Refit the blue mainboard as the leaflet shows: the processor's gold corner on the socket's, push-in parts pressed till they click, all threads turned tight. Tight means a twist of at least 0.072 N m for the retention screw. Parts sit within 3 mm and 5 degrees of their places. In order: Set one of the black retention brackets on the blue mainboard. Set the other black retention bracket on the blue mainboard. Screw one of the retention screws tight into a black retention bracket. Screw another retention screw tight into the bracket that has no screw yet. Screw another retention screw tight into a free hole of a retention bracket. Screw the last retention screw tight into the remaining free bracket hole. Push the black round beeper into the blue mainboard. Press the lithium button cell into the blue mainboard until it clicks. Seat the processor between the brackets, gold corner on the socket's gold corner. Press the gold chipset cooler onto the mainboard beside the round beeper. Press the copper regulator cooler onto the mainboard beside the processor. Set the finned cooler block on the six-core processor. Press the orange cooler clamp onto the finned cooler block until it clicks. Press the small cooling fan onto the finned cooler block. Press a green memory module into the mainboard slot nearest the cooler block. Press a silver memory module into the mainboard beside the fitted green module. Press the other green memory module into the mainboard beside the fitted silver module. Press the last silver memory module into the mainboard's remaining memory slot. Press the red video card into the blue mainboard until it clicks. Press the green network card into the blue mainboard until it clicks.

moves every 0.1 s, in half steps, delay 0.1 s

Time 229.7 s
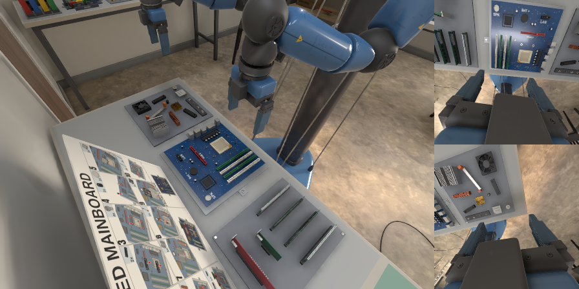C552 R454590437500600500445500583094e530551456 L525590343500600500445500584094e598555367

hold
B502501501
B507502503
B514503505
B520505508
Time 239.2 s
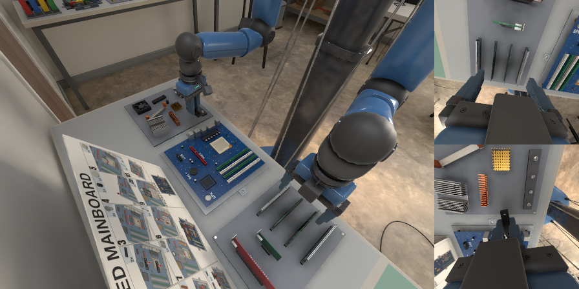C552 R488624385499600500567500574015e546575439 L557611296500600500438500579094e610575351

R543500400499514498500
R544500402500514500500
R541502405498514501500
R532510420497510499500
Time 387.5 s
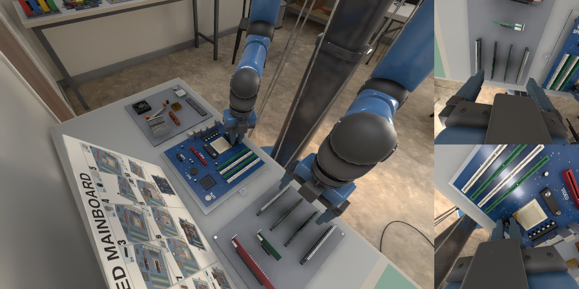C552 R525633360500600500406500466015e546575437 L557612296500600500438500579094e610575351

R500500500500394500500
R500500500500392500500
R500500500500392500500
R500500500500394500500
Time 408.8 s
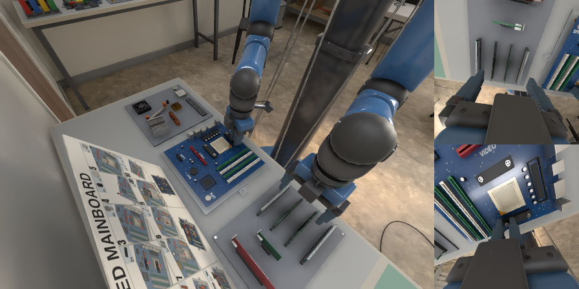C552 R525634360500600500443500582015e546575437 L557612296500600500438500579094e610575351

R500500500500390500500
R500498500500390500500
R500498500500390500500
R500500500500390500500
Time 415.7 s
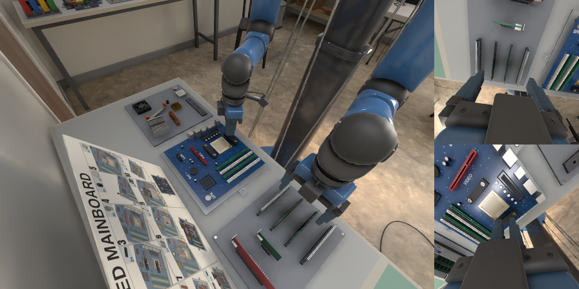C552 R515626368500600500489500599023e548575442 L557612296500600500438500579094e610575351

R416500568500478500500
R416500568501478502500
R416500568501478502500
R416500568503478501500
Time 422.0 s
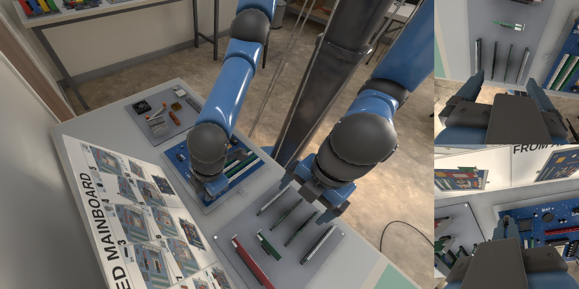C552 R502631308500600500438500578010e527552381 L557612296500600500438500579094e610575351

hold
hold
hold
hold
R499504498
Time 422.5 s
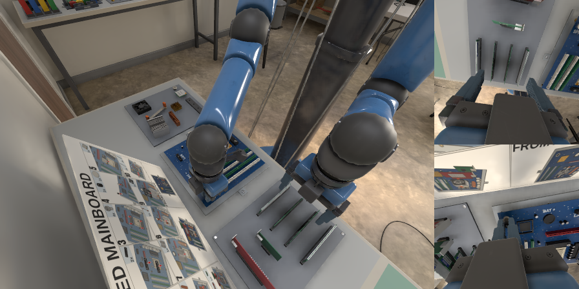C552 R502632308500600500438500578010e527552381 L557612296500600500438500579094e610575351

R499510498
R499512498
R500510500
R501510502
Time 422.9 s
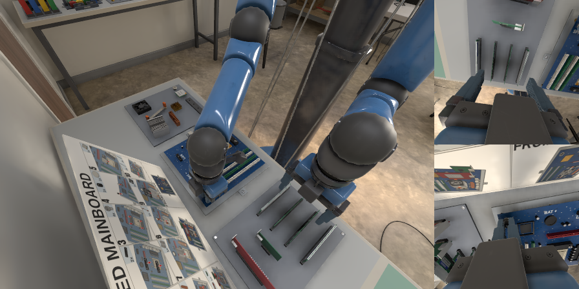C552 R502634308500600500438500578010e526551380 L557612296500600500438500579094e610575351

R501514502
R502520504
R502522504
hold
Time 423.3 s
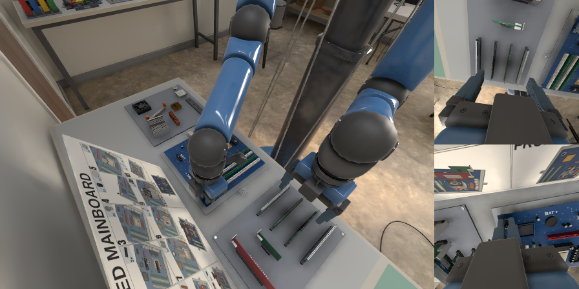C552 R502634308499600500438500579010e526550379 L558611296500600500438500579094e610575351

hold
R501514502
R501506502
R501500502
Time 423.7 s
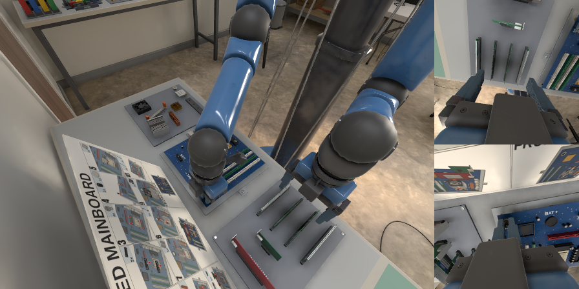C552 R502634308500600500438500578010e526550380 L557611296500600500438500579094e610575351

R502498499
R502496499
hold
hold
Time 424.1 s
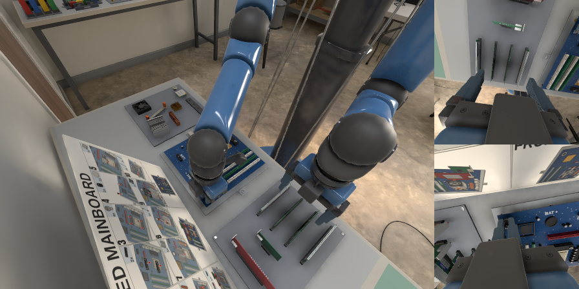C552 R502634308500600500438500578010e526551380 L557612296500600500438500579094e610575351

R500498500
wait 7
R500500500500500500510
R500500500500500500509
hold
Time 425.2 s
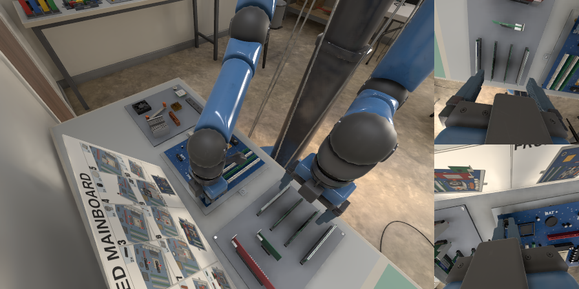C552 R502634308500600500438500578010e526550380 L557611296500600500438500579094e610575351

hold
hold
R501500502
R501494502
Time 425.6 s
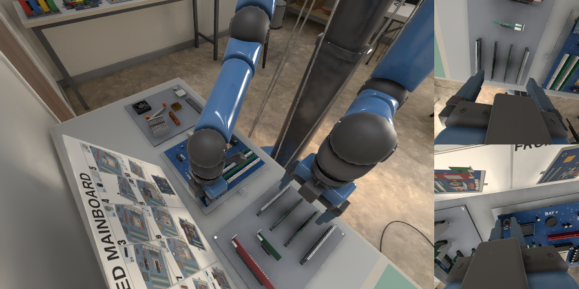C552 R502634308500600500438500578019e526550380 L557612296500600500438500579094e610575351

R501476502
R499462507
R492462527
R484472548500500500513
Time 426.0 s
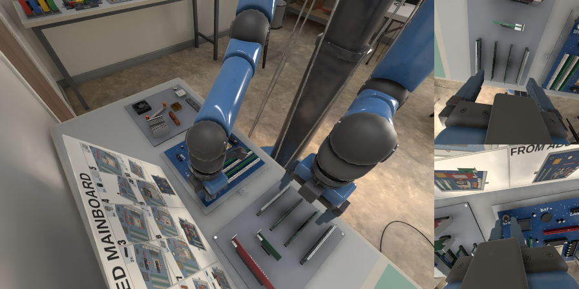C552 R502629309500600500438500578019e527553382 L557612296500600500438500579094e610575351

R477486571
R472498591
R468502601
R467502604
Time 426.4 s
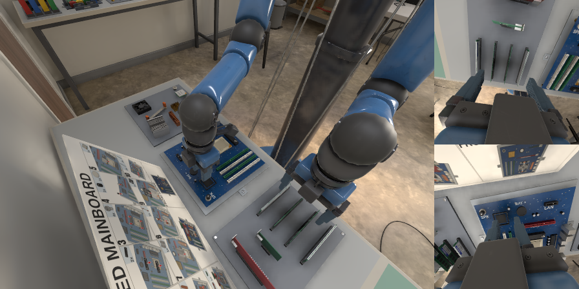C552 R495626329500600500438500578032e529565402 L557612296500600500438500579094e610575351

R468500606
R468500606
R467502604
R467502604
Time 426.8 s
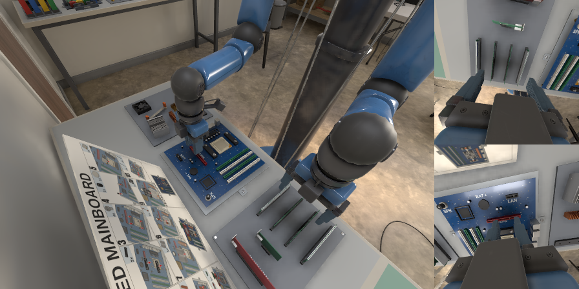C552 R488626352500600500438500578032e533572419 L557612296500600500438500579094e610575351

R467502604
R467500604
R466500602
R466500602
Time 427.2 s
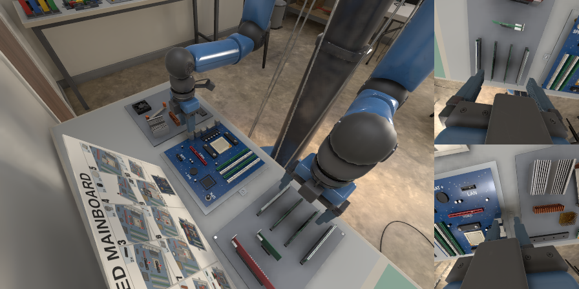C552 R481626375500600499438500578032e538574431 L557611296500600500438500579094e610575351

R466502602
R467502604
R467500604
R466500602
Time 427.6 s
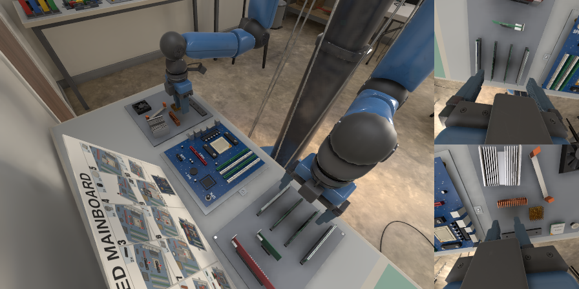C552 R474626398500600499438501578032e543575437 L557612296500600500438500579094e610575351

R466500602
R465500605
R465500605
R466502602
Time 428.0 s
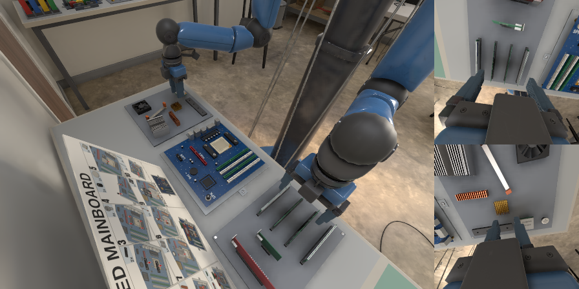C552 R467626421500600499438501578032e545575439 L557612296500600500438500579094e610575351

R466502600
R468504591
R478518564
R486530539
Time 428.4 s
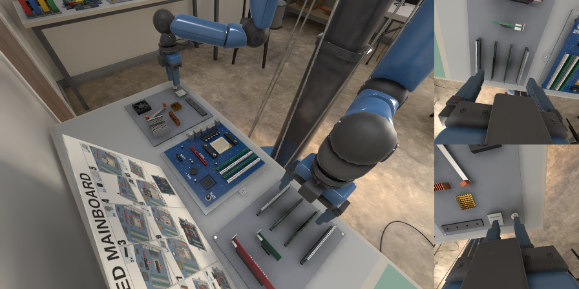C552 R462627438500600499438501578032e542575439 L557611296500600500438500579094e610575351

R493530518
R498522505
R499512498
R499504498500500500500
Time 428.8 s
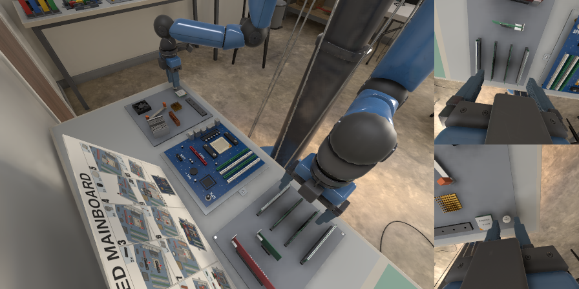C552 R461633442500600500438500578032e540575439 L557612296500600500438500579094e610575351

hold
hold
hold
R500512500
R500524500
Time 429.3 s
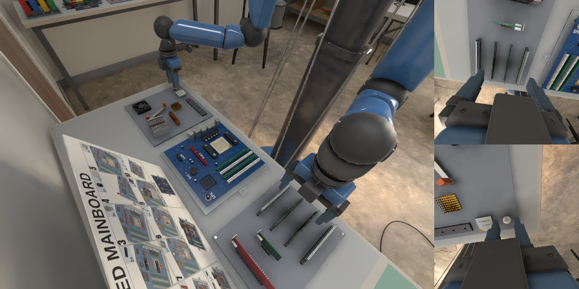C552 R460634442500600500438500578032e540575439 L557611296500600500438500579094e610575351

R500524500
R498516501
R500508500
R500502500
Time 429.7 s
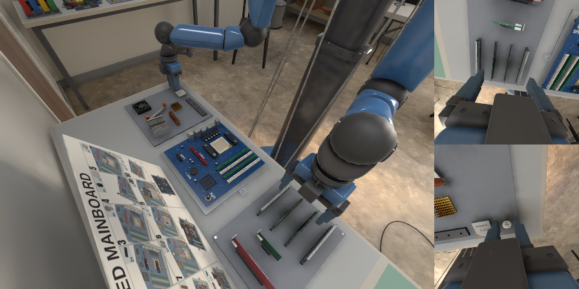C552 R460638442500600500438500578032e540575439 L557612296500600500438500579094e610575351

hold
R500500500500500500482
hold
hold
hold
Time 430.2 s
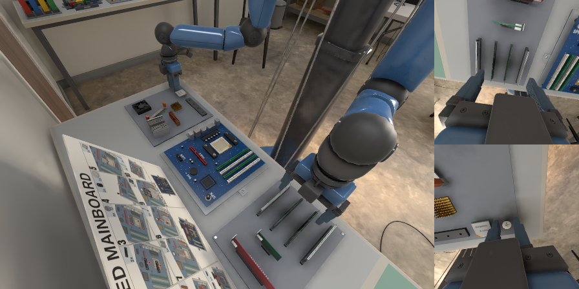C552 R460638442500600500438500578019e540575439 L557612296500600500438500579094e610575351

R500498500500500500493
hold
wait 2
R502480499
R502460495
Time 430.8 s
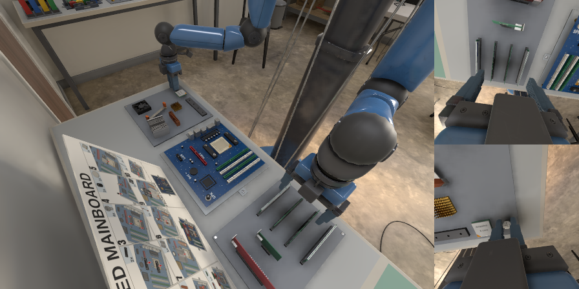C552 R460638441500600500438500578018e540575439 L557612296500600500438500579094e610575351

R506448480
R513448459
R520466432
R525484413
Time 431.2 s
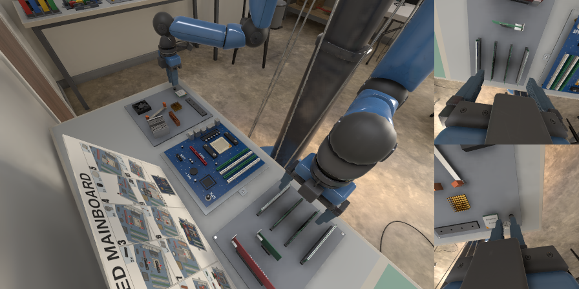C552 R462628437500600500438500578018e541575439 L557611296500600500438500579094e610575351

R527496403
R527500398
R527500398
R527500398
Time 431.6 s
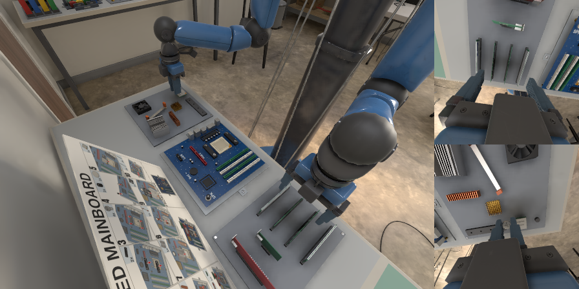C552 R468626413500600501438499578018e543575438 L557612296500600500438500579094e610575351

R527500398
R526500397
R526500397
R529502398
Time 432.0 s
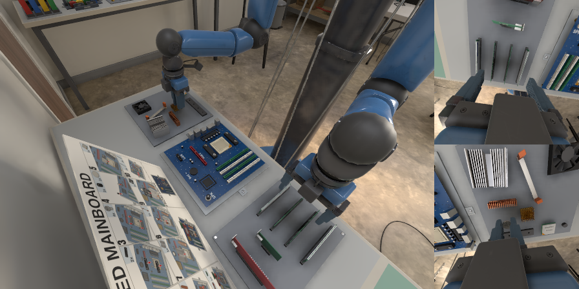C552 R473626394500600501438499578018e541575435 L557611296500600500438500579094e610575351

R527500398
R526500397
R526500397
R527500398
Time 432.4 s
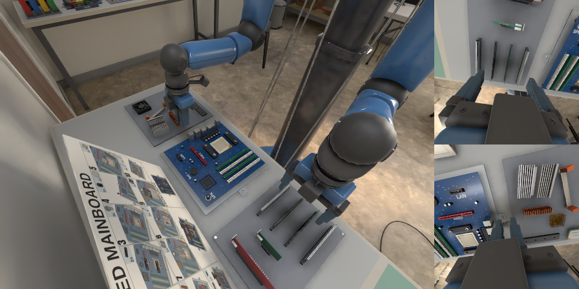C552 R479626371500600501438500578018e535574428 L557611296500600500438500579094e610575351

R527500398
R527500398
R527498398
R525500404
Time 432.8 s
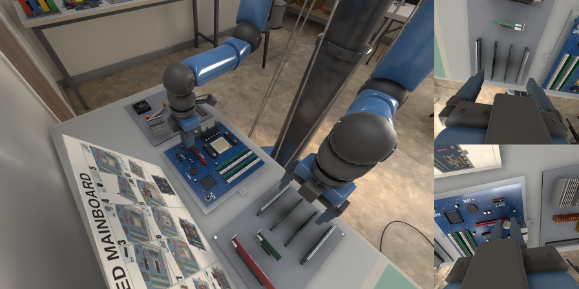C552 R486626346500600500438500578018e529569411 L557611296500600500438500579094e610575351

R521508423
R515518445
R509524472
R502524490
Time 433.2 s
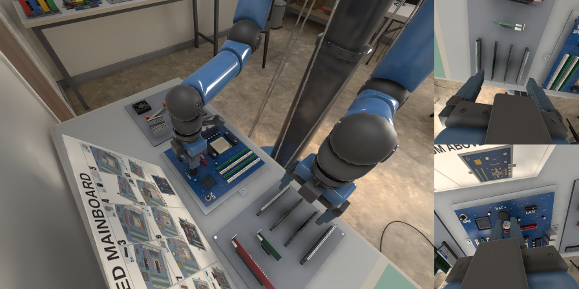C552 R490629331500600500438500578018e527565401 L557612296500600500438500579094e610575351

R500520500
R499516503
hold
R500502500
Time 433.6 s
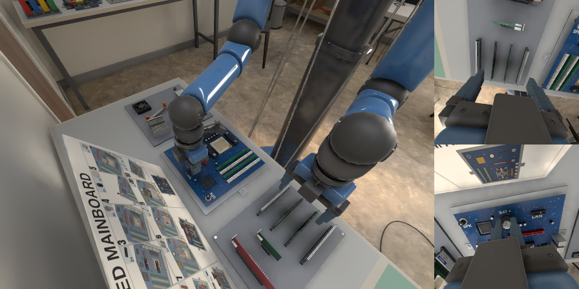C552 R490633331500600500438500578018e527564401 L557611296500600500438500579094e610575351

hold
hold
hold
R500504500
R499508498
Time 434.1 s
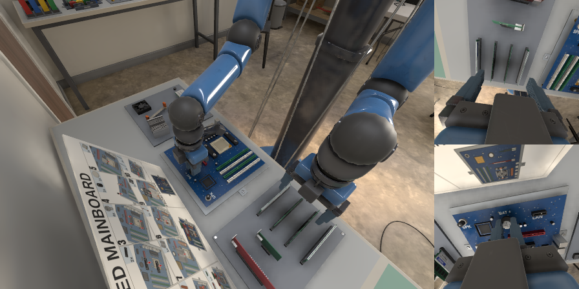C552 R490634330500600500438500578018e526564401 L557612296500600500438500579094e610575351

R499508498
R500508500
hold
hold
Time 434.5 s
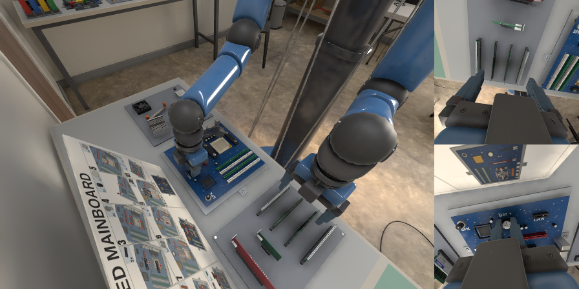C552 R490635330500600500438500578018e526564400 L557612296500600500438500579094e610575351

hold
R500498500500500500510
R500498500500500500505
hold
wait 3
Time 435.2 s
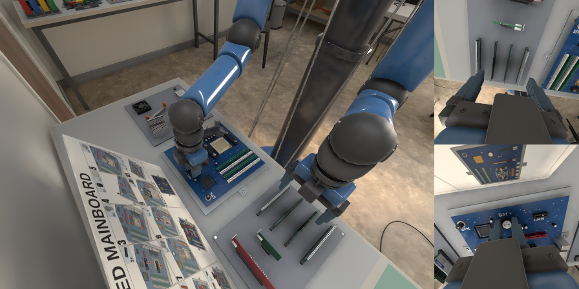C552 R490635330500600500438500578023e526564400 L557612296500600500438500579094e610575351

hold
R500492500
R501486502500500500484
hold
hold
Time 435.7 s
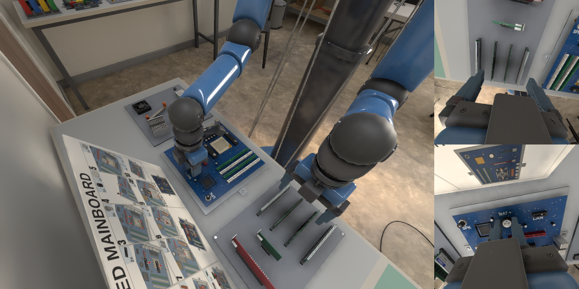C552 R490634330500600500438500578023e527564401 L557612296500600500438500579094e610575351

hold
hold
hold
R502504499
R502508499
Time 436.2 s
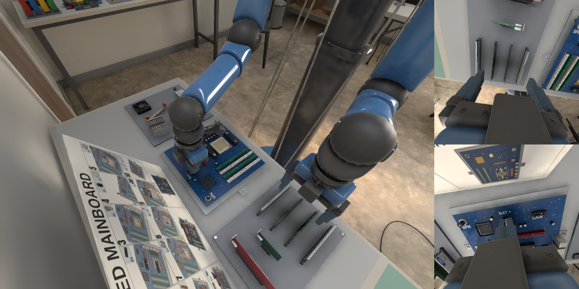C552 R490633330500600500438500578004e527564401 L557612296500600500438500579094e610575351

R500510500
R498512501
R499512503
R499514503
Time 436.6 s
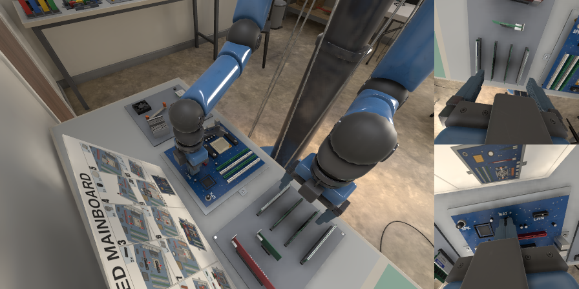C552 R490635330500600500438500578004e526564400 L557611296500600500438500579094e610575351

hold
R501516502
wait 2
R501508502
R500498500
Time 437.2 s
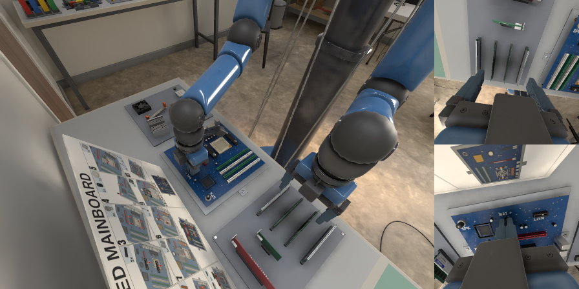C552 R490635330500600500438500578004e526564400 L558611296500600500438500579094e610575351

R499480503
R499462507
R495458524
R493464544500500500540
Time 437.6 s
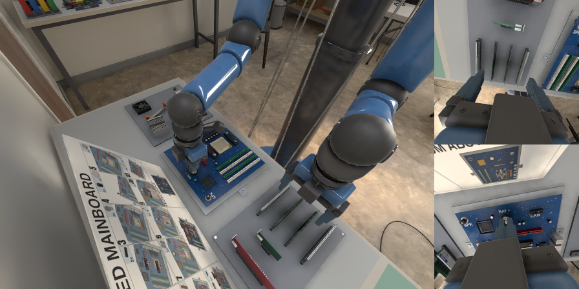C552 R490630331500600500438500578004e527565402 L557612296500600500438500579094e610575351

R486480567500500500540
R481494585502500499540
R478502599502500499540
R478502604500500500529
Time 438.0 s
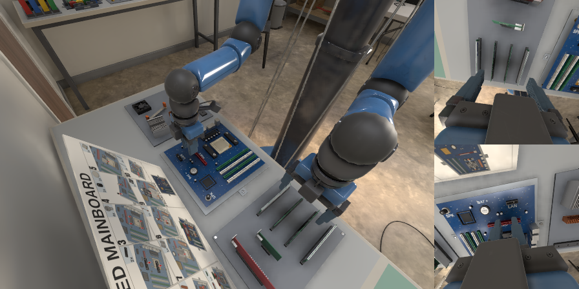C552 R486626350500600500438500578037e531571416 L557612296500600500438500579094e610575351

R479500606
R477500606
R477500606
R477500606
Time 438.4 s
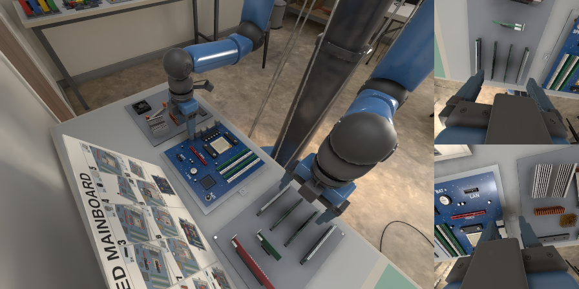C552 R481626374500600499438501578052e537574430 L557611296500600500438500579094e610575351

R477500606
R477500606
R477502606
R476502605
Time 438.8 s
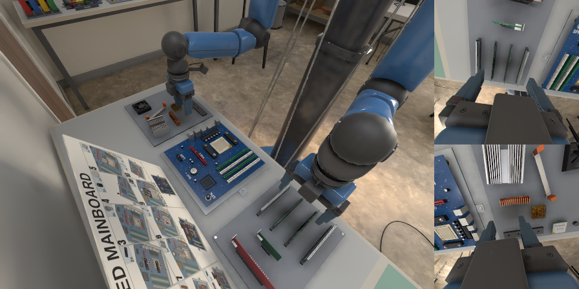C552 R476626397500600499438501578052e544575438 L557612296500600500438500579094e610575351

R474500605
R475500607
R476500605
R478502595
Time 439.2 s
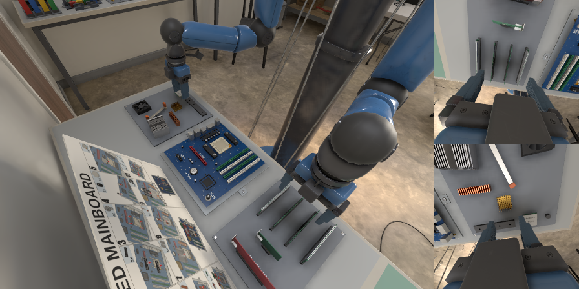C552 R472626417500600499438501578052e548575439 L557611296500600500438500579094e610575351

R483516571
R490528546
R494530522
R496524506
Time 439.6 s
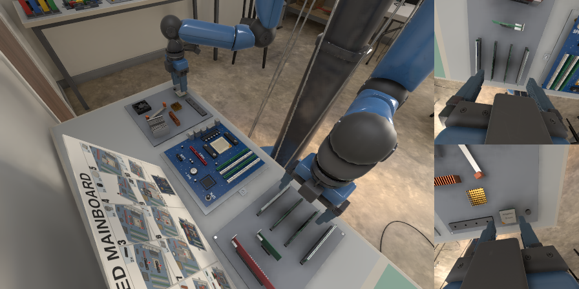C552 R469631431500600499438501578052e548575439 L557611296500600500438500579094e610575351

hold
R500502500
R500500500
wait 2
R500514500
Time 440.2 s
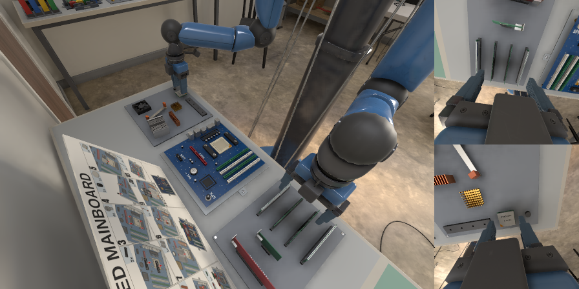C552 R469632431500600500438500578052e548575439 L557611296500600500438500579094e610575351

R500526500
R500526500
R500518500
R502510499
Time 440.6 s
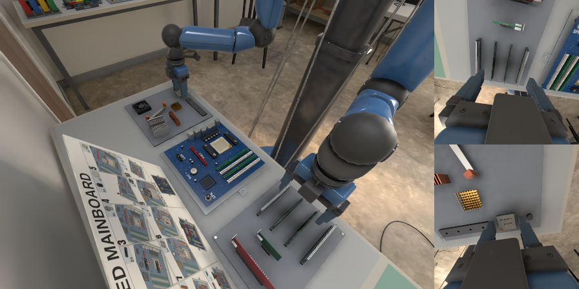C552 R469637431500600500438500578052e548575439 L557612296500600500438500579094e610575351

hold
R500500500
R500500500500500500482
hold
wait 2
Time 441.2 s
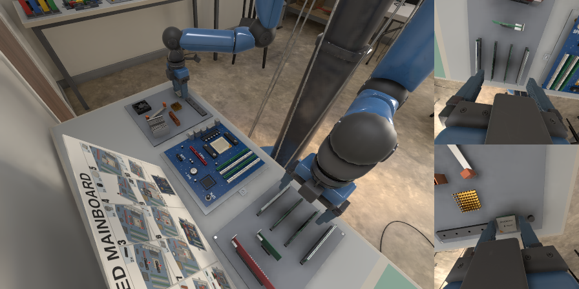C552 R469638431500600500438500578052e548575439 L557612296500600500438500579094e610575351

hold
hold
hold
R500498500501500502492
hold
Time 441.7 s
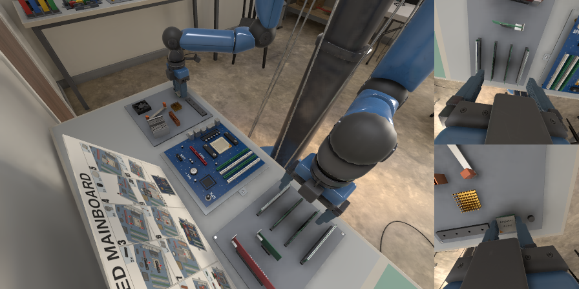C552 R469638431500600500438500578039e548575439 L557612296500600500438500579094e610575351

R500500500500500500500
hold
R500496500
R500480500
R503462497
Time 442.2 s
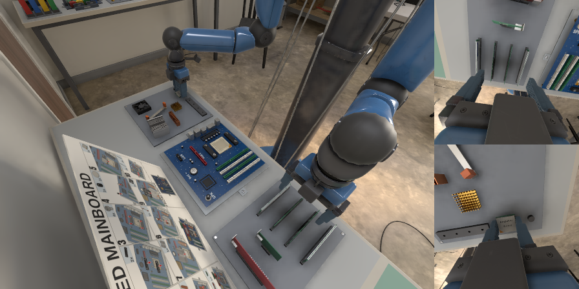C552 R469637431500600500438500578039e548575439 L557612296500600500438500579094e610575351

R511450484
R520448467
R532464444
R542484427
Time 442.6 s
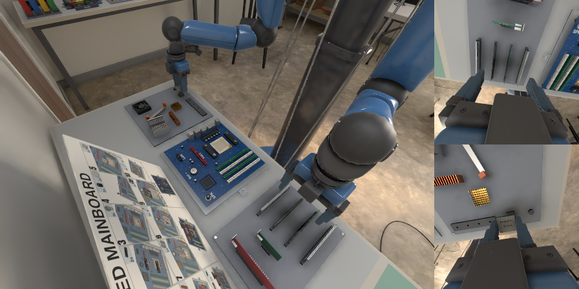C552 R472627426499600500438499579039e551575440 L557611296500600500438500579094e610575351

R550496419
R552498416
R552500414
R551502412
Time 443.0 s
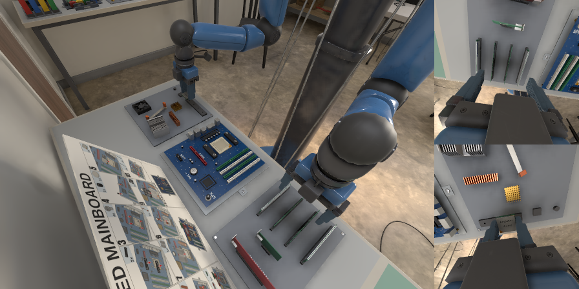C552 R481626410499600501438499578039e554575442 L557612296500600500438500579094e610575351

R551500412
R551500412
R551500412
R551500412
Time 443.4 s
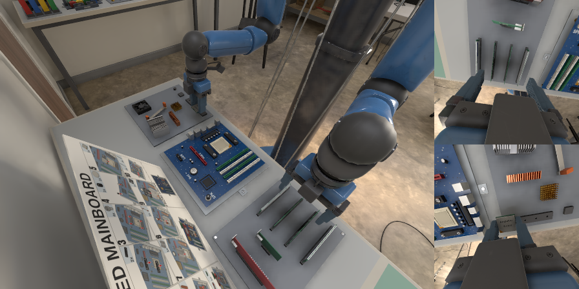C552 R494626389499600501438499578039e550575443 L557611296500600500438500579094e610575351

R551500412
R552500414
R550500415
R545502419
